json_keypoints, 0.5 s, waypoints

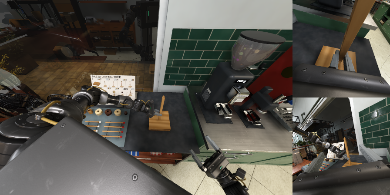R 373 -130 1092, 48 84 24, 87 -50 0, 110. L 550 138 927, 38 -78 -50, -90 -44 0, 15. Base. Camera 119 37 1609, 58 31 -75, 47 -88 0
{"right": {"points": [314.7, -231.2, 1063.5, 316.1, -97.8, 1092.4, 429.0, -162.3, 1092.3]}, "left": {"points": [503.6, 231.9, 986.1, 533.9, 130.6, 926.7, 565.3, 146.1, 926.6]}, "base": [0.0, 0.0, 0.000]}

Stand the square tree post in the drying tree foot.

{"right": {"points": [314.7, -231.1, 1062.9, 316.1, -97.8, 1091.9, 429.0, -162.2, 1091.7]}, "left": {"points": [504.4, 231.6, 987.3, 523.5, 126.0, 926.2, 575.7, 151.5, 926.1]}, "base": [0.3, 0.0, -0.001]}
